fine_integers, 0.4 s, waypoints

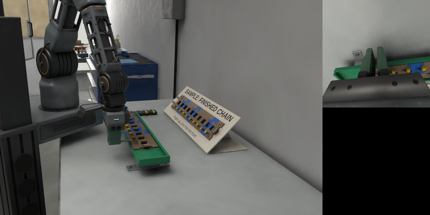R 44 -311 75, 0 1 -100, 55 83 1, 8. Base. Camera -567 -982 459, 75 59 -29, 62 -78 2
4387,-31105,7463,-9096,-30040,-150,845,0,0,0

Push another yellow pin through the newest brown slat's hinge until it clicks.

5112,-32148,6928,-9161,-30025,-110,47,6,0,5
